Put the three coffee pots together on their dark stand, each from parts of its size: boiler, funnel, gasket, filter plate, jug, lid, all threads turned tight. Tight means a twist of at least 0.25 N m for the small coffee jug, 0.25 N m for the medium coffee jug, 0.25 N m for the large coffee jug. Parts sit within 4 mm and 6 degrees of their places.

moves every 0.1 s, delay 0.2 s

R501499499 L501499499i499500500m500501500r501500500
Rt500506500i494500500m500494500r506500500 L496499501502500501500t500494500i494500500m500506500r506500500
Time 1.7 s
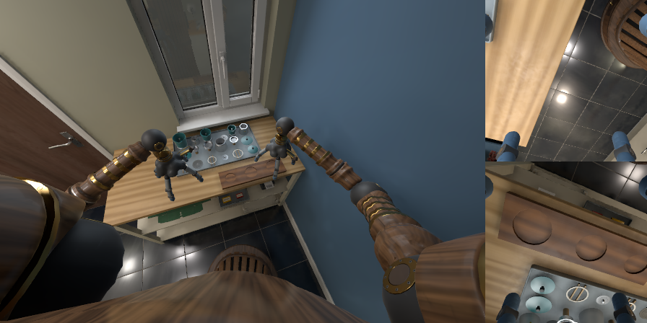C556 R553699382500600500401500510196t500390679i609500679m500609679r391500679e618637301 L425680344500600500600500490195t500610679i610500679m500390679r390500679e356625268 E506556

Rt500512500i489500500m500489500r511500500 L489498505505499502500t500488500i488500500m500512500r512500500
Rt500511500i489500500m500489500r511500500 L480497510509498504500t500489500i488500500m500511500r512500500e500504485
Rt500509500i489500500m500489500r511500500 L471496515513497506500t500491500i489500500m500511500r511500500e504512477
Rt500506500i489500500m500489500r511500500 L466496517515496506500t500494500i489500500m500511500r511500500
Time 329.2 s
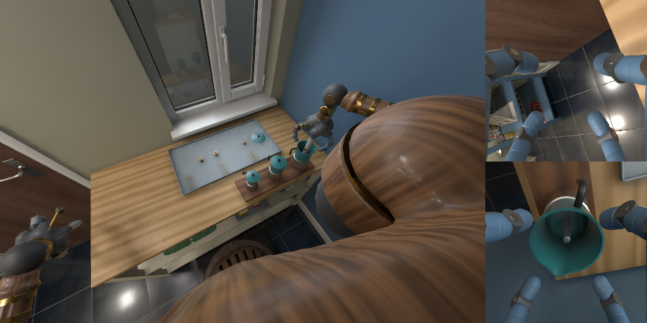C556 R591661381500600500551500586106t500437679i563499679m501562679r438500679e658578303 L315675276437570532567529568090t500555679i554500679m500445679r446500679e387638154 E471557

R497480501500500500500t500509500i491501500m499492500r508500500
R493480505500497500500t500512500i487500500m500488500r512500500e498487511
R489486509500493500500t500512500i487500500m500488500r512500500e496489516
R483494515500488500500t500512500i487500500m500488500r512500500e491494525
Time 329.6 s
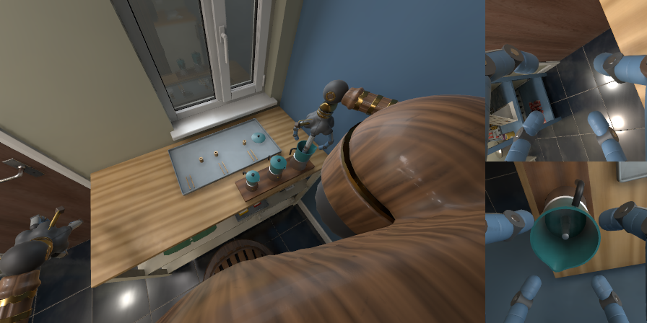C556 R590656382500600500550500587096t500443679i558500679m500558679r442500679e657575305 L315675276437570532567529568090t500555679i554500679m500445679r446500679e387638154 E471557

R478501520500484500500t500512500i487500500m500488500r512500500
R474506524500482500500t500513500i487500500m500488500r512500500
R472508526500482500500t500513500i486500499m500488500r513500500
R472508526500482500500t500513500i486500499m500488500r513500500
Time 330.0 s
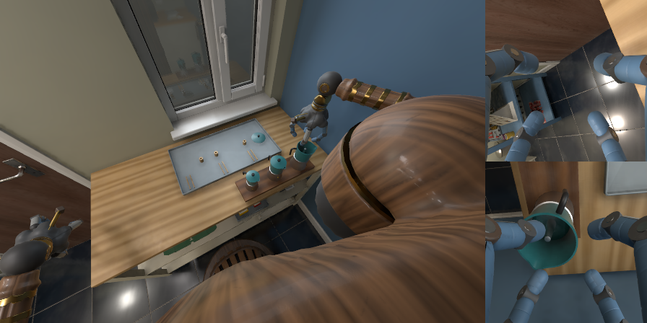C556 R583654389500600500535500594069t500456679i544500679m500545679r455500679e654573314 L315675276437570532567529568090t500555679i554500679m500445679r446500679e387638154 E471557

R472508525501482500500t500508500i489500500m500488500r513500500e479503534
R471508524501482501500t500506500i495500500m500495500r506500500e478500533
R471508525501482501500i496500500m500494500r505500500
R472508525501482500500t500504498i496500498m500496498r504500498
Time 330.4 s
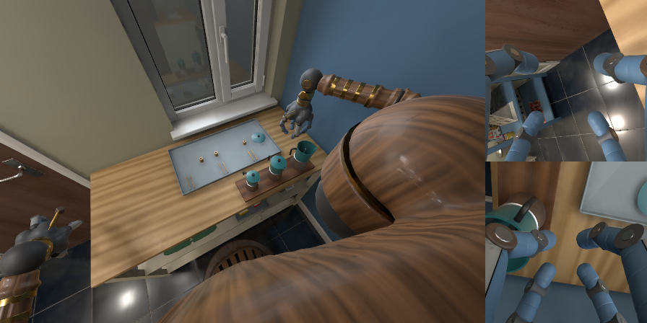C556 R571658401500600499507501600040t500472679i529500679m500531679r470500679e645575330 L315675276437570532567529568090t500555679i554500679m500445679r446500679e387638153 E471557

R472508525501482500500t500506497i491500496m500491496r509500496
R472508526501482500500t500501500i499500500m500498500r501500500
R472508526501482500500t500498501i502500501e472501528
R472508525501482500500i504500502
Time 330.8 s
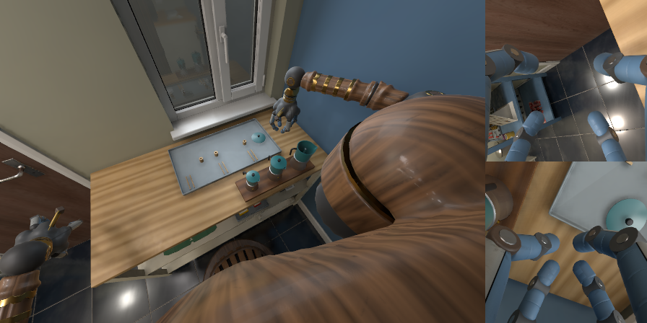C556 R556662414500600499476501597025t500478677i521500677m500523677r478500677e631578347 L315675276437570532567529568090t500555679i554500679m500445679r446500679e387638153 E471557

R473509524501481500500
R475511523501481500500
R477514521501482500500
R480518518501484500500e473507517
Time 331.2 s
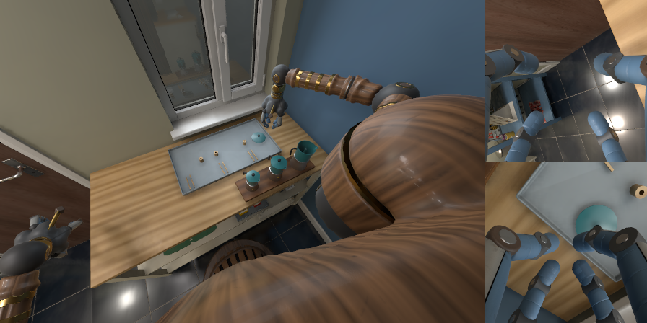C556 R546666424500600499452501588030t500475679i524500679m500525679r475500679e621578355 L315674275437570532567529568090t500555679i554500679m500445679r446500679e387638153 E471557

R482524516501486501500e475509514
R486532513501492501500
R490539509
R495534504
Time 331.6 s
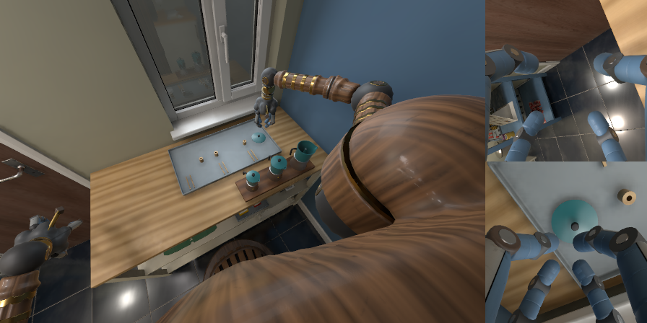C556 R536675433500600499431501573030t500475679i525500679m500525679r475500679e610582363 L315675275437570532567529568090t500555679i554500679m500445679r446500679e387638153 E471557

R498523500
R501510498
hold
R501499499
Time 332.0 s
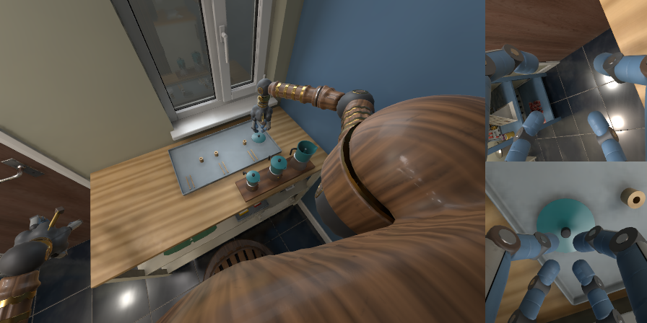C556 R533689436500600499430501571030t500475679i525500679m500525679r475500679e603591364 L315675275437571532567529568090t500555679i554500679m500445679r446500679e387638152 E471557

hold
R500501500
R500508499e495502502
R500517499
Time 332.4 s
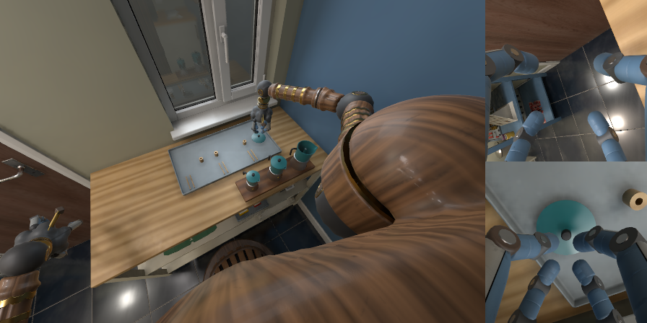C556 R533690436500600500430500571030t500475679i525500679m500525679r475500679e603591364 L315675275437570532567529568090t500555679i554500679m500445679r446500679e387638153 E471557

R501523499
R500525499
R500521499
R500516499
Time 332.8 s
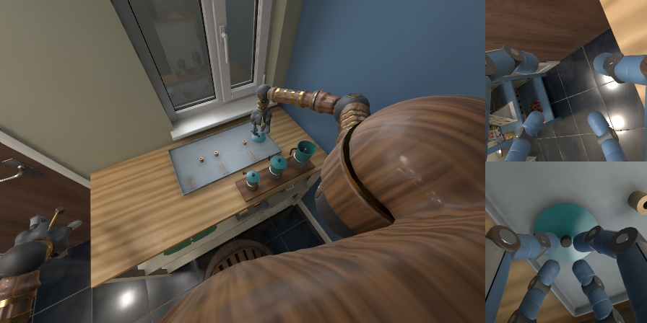C556 R533697436500600499430500571030t500475679i525500679m500525679r475500679e602595364 L315675275437570532567529568090t500555679i554500679m500445679r446500679e387638153 E471557

R501508499
hold
hold
hold
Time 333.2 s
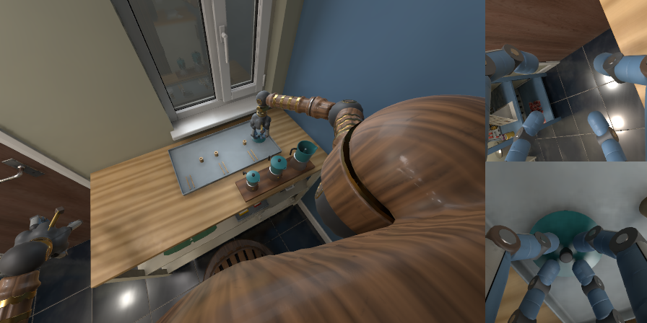C556 R533704436500600499430500571030t500475679i525500679m500525679r475500679e599599363 L315675275437571532567529568090t500555679i554500679m500445679r446500679e387638153 E471557

Rt500504500i495500500m500495500r505500500
hold
Rt500505500i495500500m500495500r506500500
Rt500505500i495500500m500494500r506500500
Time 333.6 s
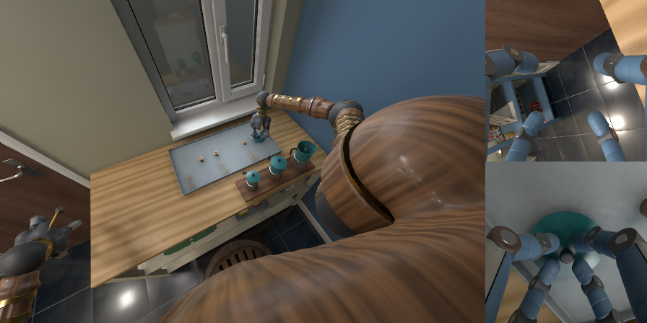C556 R533704436500600500430500571027t500477679i523500679m500523679r477500679e600599363 L315675275437570532567529568090t500555679i554500679m500445679r446500679e387638153 E471557

Rt500504500i495500500m500495500r506500500
Rt500505500i495500500m500494500r506500500
Rt500505500i499500499m500494499r506500499
Rt500499500i500500499m500499499r507500499
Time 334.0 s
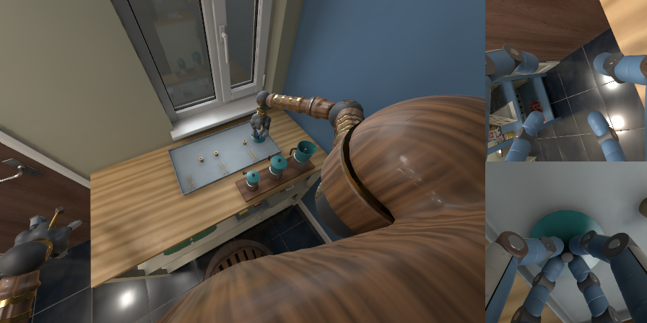C556 R533704436500600500430500571015t500482679i518500679m500517679r484500680e600599363 L315675275437570532567529568090t500555679i554500679m500445679r446500679e387638153 E471557

Rt500505497i490500495m500491495r509500495
Rt500511493i481500490m500483490r516500490
Rt500515491i474500485m500477486r521500486
Rt500513492i477500487m500481488r518500488
Rt500509495i483500491m501486492r514500492
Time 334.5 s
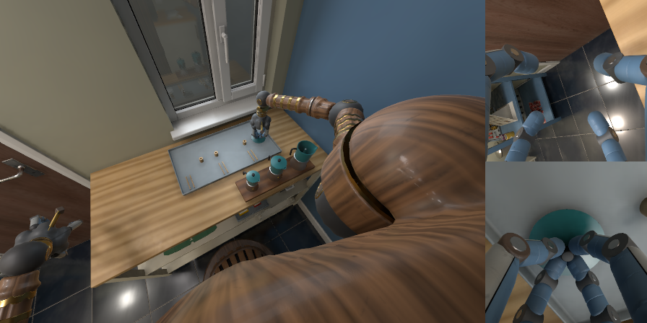C556 R533704436500600500430500571010t500485678i517500679m500514679r487500679e600599363 L315675275437571532567529568090t500555679i554500679m500445679r446500679e387638153 E471557

hold
hold
R501488499i482500490r514500491e501491503
R501475498e505484503
R505462496t500511494i481500490m501485491r515500491e512479501
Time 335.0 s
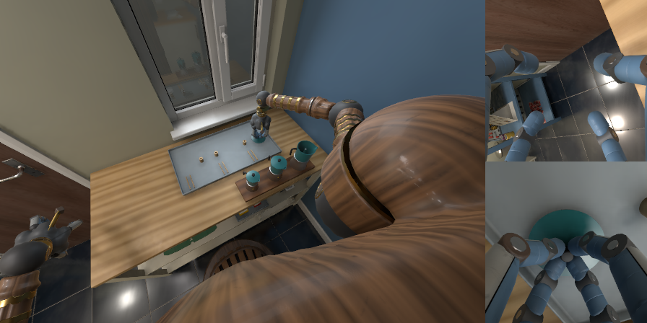C556 R533704436500600499430500571010t500484678i517500679m500514678r487500679e600599363 L315675275437570532567529568090t500555679i554500679m500445679r446500679e387638153 E471557

R508454491500499500500i480500488m501484490r516500490e518477498
R515451486500497500500t500513493i478500487m502482489r518500489e524475494
R520454481500495500500t500514491i476500485m502480487r520500487e528476489
R526461475499492500500e532476484
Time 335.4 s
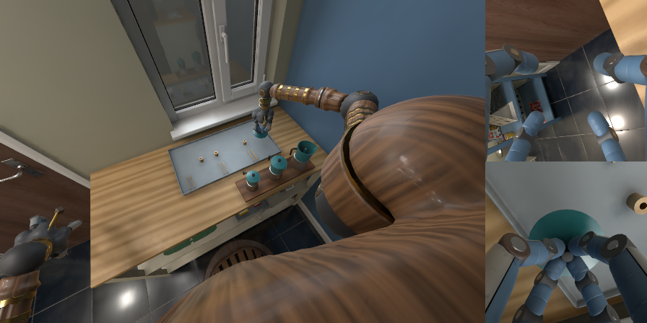C556 R536687433500600500429500571010t500485678i517500679m500514678r487500678e606590362 L315675275437570532567529568090t500555679i554500679m500445679r446500679e387638152 E471557

R530466471499491500500
R533471469499491500500i477499486
R534474467499491500500
R535475467499491500500e533482471
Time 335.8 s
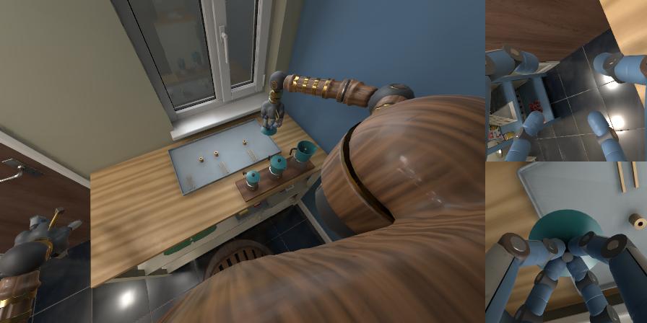C556 R547670423500600501421499562009t500485678i517500679m500514678r488500678e621580355 L315675275437570532567529568090t500555679i554500679m500445679r446500679e387638153 E471557

R535475467499490500500e531479470
R535475466499490500500e530481467
R535475466499491500500e528484465
R535476466499491500500e526481464
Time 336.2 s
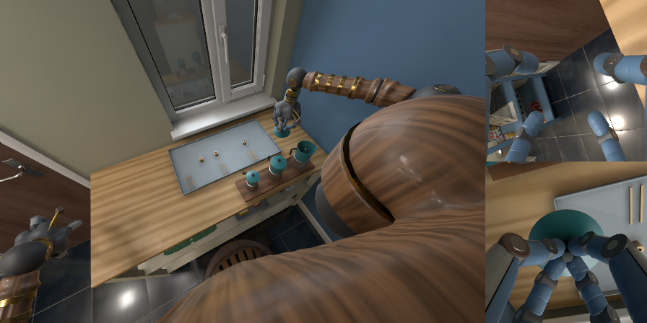C556 R564659407500600501412499548009t500485678i517500679m500513678r488500678e641570337 L315675275437570532567529568090t500555679i554500679m500445679r446500679e387638153 E471557

R535476466499491500500
R534477467499491500500
R532480469499491499500
R527492473499492499500
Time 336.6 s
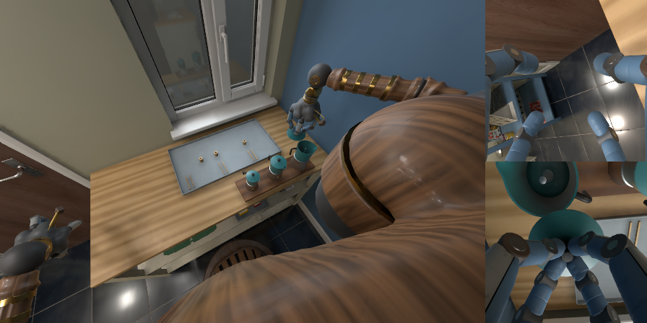C556 R579648392500600501407499536009t500485678i517500679m500513678r488500678e652562319 L315674276437570532567529568090t500555679i554500679m500445679r446500679e387638153 E471557

R521504479499494500500t501514492i476499486m503480488r519500488e511498474
R514516486499496500500e507506484
R508523492e502512494
R504524496e501512498
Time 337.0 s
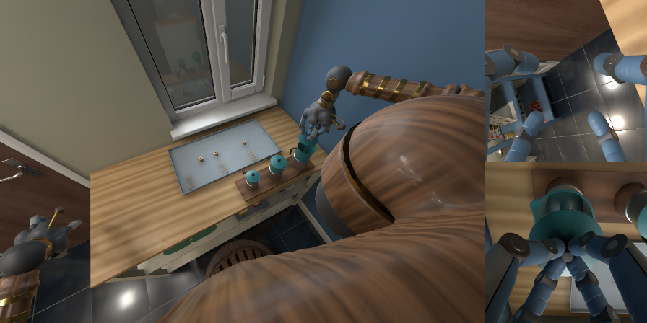C556 R589648384500600500404500527009t500485678i517500679m500513678r488500678e657560308 L315674276437570532567529568090t500555679i554500679m500445679r446500679e386638154 E471557

R501520498
R500510499
hold
hold
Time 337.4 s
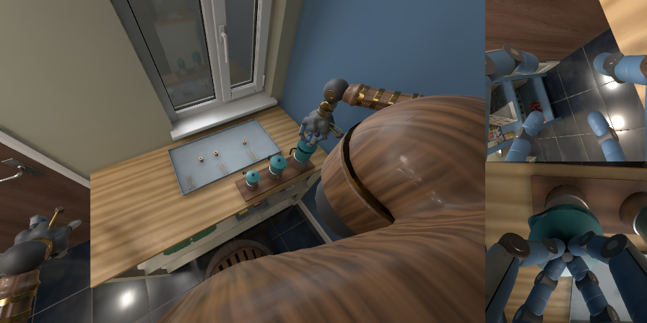C556 R590658382500600499404500526009t500485678i517500679m500514678r488500678e657566306 L315674276437570532567529568090t500555679i554500679m500445679r446500679e386638153 E471557

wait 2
Rt501514492i475499485
R500502498t501514492r518500489
R500506498t501514492
R500508498t501514492
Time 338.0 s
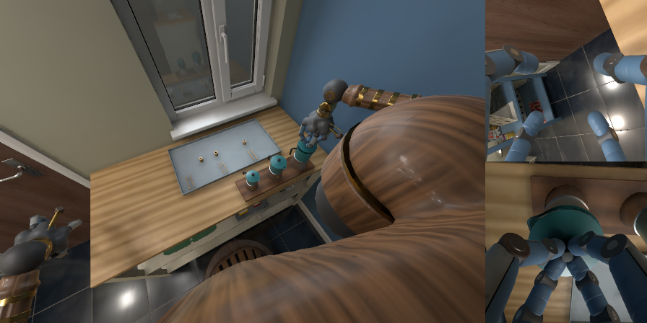C556 R590658382500600500404500526009t500485678i517500679m500513678r488500678e657566306 L315674276437570532567529568090t500555679i554500679m500445679r446500679e386638153 E471557

R500508499t501514492m503481488
R500505499t501514492
Rt501514492
Rt501515491
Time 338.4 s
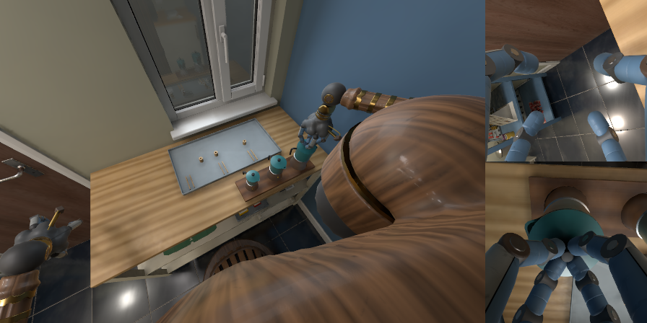C556 R590661382500600500404500526009t500485678i517500679m500513678r487500678e657568306 L315674276437570532567529568090t500555679i554500679m500445679r446500679e386638153 E471557

Rt501515491
Rt502515491
Rt501507496i487500493m502490495r509500495
Rt500499500i499500500m500499500r501500500
R500499498i501500500m500501500r499500500
R500499498t500499500i502500500m500502500r499500500
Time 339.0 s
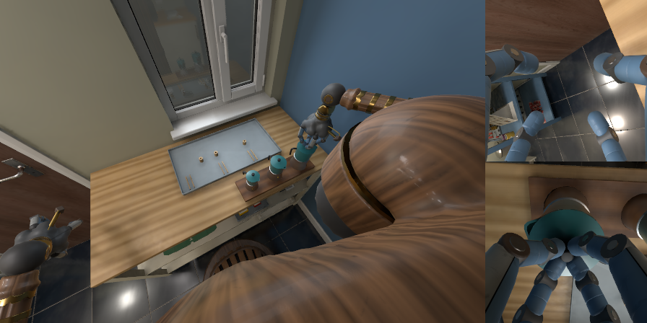C556 R590662382500600499404500526010t500484678i517500679m500514679r487500679e657569307 L315674276437570532567529568090t500555679i554500679m500445679r446500679e387638154 E471557

R500498499t500499499i502500499m500502499r498500499
R500496499t500498499i502500499m500503499r497500499
Rt500491500i508500500m500510500r489500500
Rt500490501i509500500m500511501r488500501
Rt500493501i507500500
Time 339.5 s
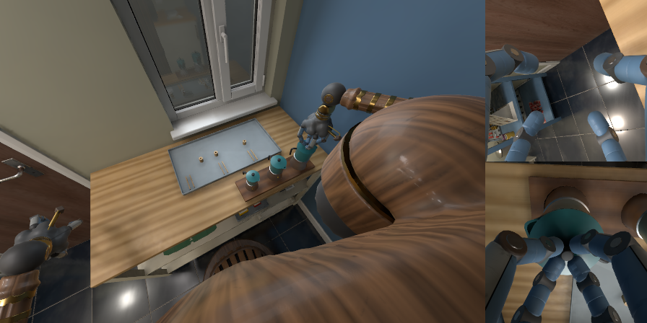C556 R590661382500600500404500526016t500481678i520500679m500517678r484500678e657568306 L315674276437570532567529568090t500555679i554500679m500445679r446500679e386638153 E471557

hold
Rm500502500
R500493499t500495500i505500500m500505500r494500500
R500483499t500490500i510500500m500511500r489500500
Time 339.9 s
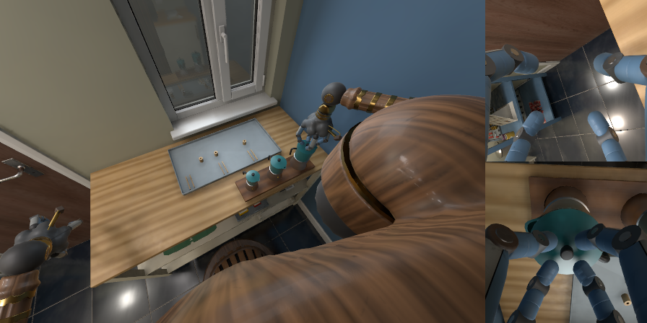C556 R590661382500600500404500526035t500473679i528500679m500527679r473500679e657568306 L315674276437570532567529568090t500555679i554500679m500445679r446500679e387638153 E471557

R498473501t500489500i511500500m500512500r488500500e500483502
R496465505e498478505 Le500499502
R492463513e496480512
R487466522e490482524
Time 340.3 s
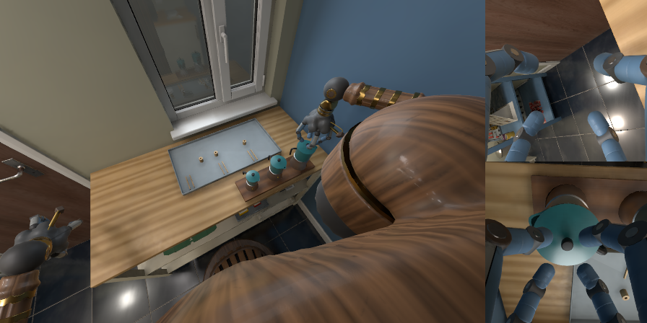C556 R590654383500600500404500527052t500464679i536500679m500535679r464500679e657564306 L315674276437570532567529568090t500555679i554500679m500445679r446500679e386638153 E471557

R482471529
R481476532500500500500
R483482527
R489486519
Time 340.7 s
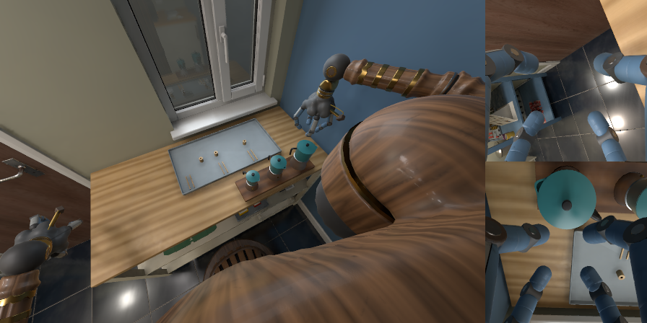C556 R584639392500600500404501527060t500461679i540500679m500540679r460500679e654556316 L315674276437570532567529568090t500555679i554500679m500445679r446500679e387638154 E471557

R494491510e492494513
R498496503
hold
hold
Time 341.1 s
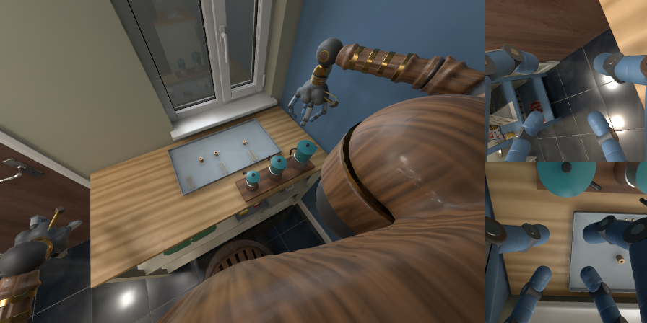C556 R579634401500600499404501527060t500461679i540500679m500540679r460500679e649554324 L315675275437570532567529568090t500555679i554500679m500445679r446500679e387638153 E471557

R500499499
hold
hold
hold
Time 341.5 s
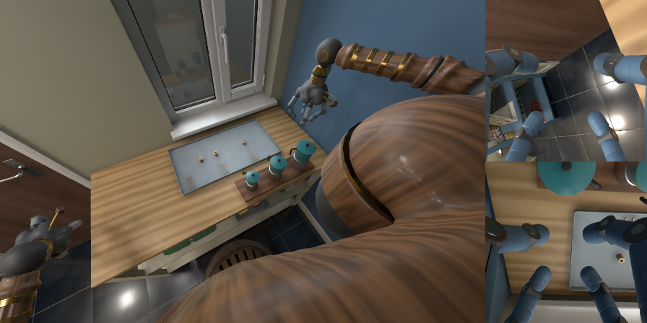C556 R579634402500600500404500527060t500461679i540500679m500540679r460500679e649554325 L315675276437570532567529568090t500555679i554500679m500445679r446500679e387639153 E471557

hold
hold
hold
hold
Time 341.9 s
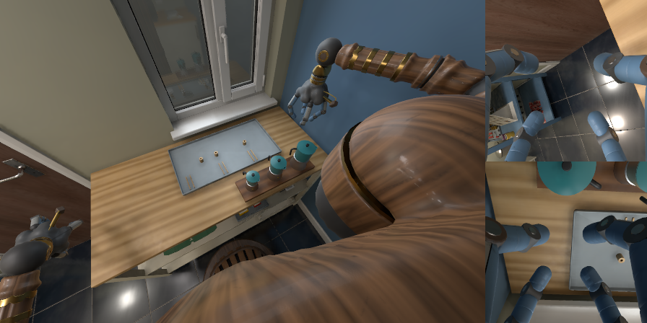C556 R579634402500600500404500527060t500461679i540500679m500540679r460500679e649554325 L315675276437570532567529568090t500555679i554500679m500445679r446500679e387639153 E471557

hold
hold
hold
hold
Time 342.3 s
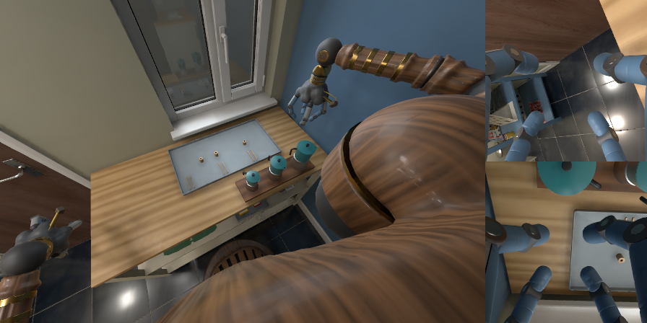C556 R579634402500600500404500527060t500461679i540500679m500540679r460500679e649554325 L315675276437570532567529568090t500555679i554500679m500445679r446500679e387639153 E471557

done
